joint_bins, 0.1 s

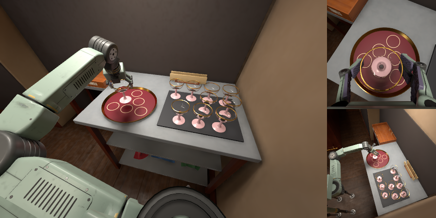R joints -96 103 74 97 92 79 -35, 678 423 159, 43 25 -87, 52 -85 1, 90. Torso joints 574. Camera 234 27 508, 68 24 -69, 33 -94 0

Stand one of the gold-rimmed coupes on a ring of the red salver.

128 129 132 123 133 128 119 183 128
